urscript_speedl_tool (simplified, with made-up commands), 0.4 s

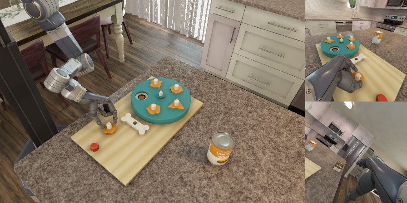R -433 482 396, 54 74 -40, 59 -67 -45, 96, tips 15 -12 123, 21 106 124, 4 106 125, -13 107 122, -28 104 102. L -167 669 552, 32 75 -58, -87 0 -48, 18, tips 15 -24 125, 15 -70 126, 6 -43 74, -10 -40 66, -22 -39 60. Base. Camera 720, 0 71 70, 100 0 0

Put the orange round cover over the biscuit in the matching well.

right: speedl(in_tool([0.000, 0.000, 0.000, 0.00, 0.00, 0.00]), a=5)
right: rq_move(0)
right: set_thumb([0.000, 0.000, 0.000])
right: set_index([0.000, 0.000, 0.000])
right: set_middle([0.000, 0.000, 0.000])
right: set_ring([0.000, 0.000, 0.000])
right: set_little([0.000, 0.000, 0.000])
left: speedl(in_tool([-0.005, -0.001, 0.007, 0.00, 0.00, 0.00]), a=5)
left: rq_move(212)
left: set_thumb([0.000, -0.009, 0.000])
left: set_index([0.000, 0.008, 0.000])
left: set_middle([0.000, 0.000, 0.000])
left: set_ring([0.000, 0.000, 0.000])
left: set_little([0.000, 0.000, 0.000])
set_base([0.000, 0.000, 0.000])
